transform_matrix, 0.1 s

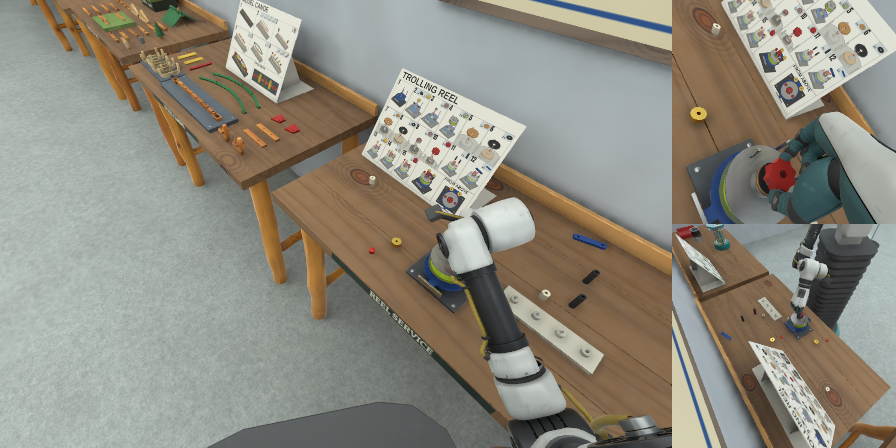R 442 -358 984, 1 2 -100, 89 -46 0, 16, tips 11 25 124, 15 68 125, 7 45 63, -10 42 56, -22 41 51. Base. Camera 68 -17 1555, 64 -11 -76, -18 -98 0
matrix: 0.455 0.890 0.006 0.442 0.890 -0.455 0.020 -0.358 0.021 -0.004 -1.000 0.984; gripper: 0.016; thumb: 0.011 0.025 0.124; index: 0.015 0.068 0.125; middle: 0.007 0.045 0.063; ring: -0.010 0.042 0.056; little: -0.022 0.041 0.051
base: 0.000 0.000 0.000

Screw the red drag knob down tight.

matrix: 0.727 0.687 -0.003 0.441 0.687 -0.727 0.004 -0.358 0.000 -0.005 -1.000 0.985; gripper: 0.001; thumb: 0.019 0.049 0.117; index: 0.019 0.042 0.116; ring: -0.010 0.043 0.055; little: -0.021 0.041 0.051
